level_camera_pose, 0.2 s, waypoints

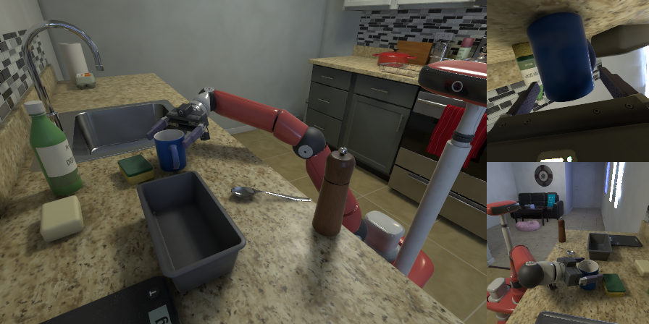R -201 284 624, -41 23 -88, 91 0 -42, 110. Camera 1279, 0 49 87, 100 0 0
R450571406459523412591500458110

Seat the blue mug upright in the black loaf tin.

R450571406459523412591500458068
